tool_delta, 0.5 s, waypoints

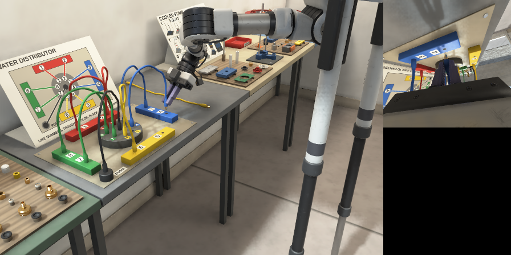R -99 563 1265, -50 71 -50, 71 0 -70, 12. Base. Camera 641, -1 47 88, 100 2 0

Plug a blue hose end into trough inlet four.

R512500509500500500488 B500500500
